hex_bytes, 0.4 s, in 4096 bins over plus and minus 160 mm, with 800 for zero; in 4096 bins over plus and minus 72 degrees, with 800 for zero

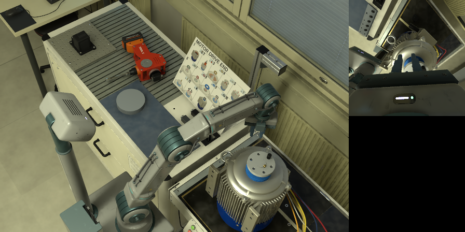R 337 1345 902, 1 100 -1, 99 -1 -15, 24. Base. Camera 1798, 1 81 59, 100 -2 0

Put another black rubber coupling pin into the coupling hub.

AA04629D880580886EC83800800800
